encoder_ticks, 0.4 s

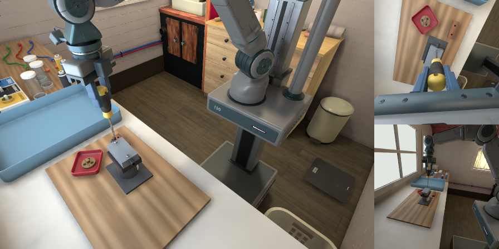R joints 23 30 13 75 -7 75 -121, 611 -141 298, 1 0 -100, -93 -35 -1, 29. Torso joints 529. Camera 793 328 616, -54 -50 -67, -68 74 0
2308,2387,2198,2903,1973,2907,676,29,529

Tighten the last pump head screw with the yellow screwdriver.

2378,2398,2306,2904,1916,2911,189,20,530
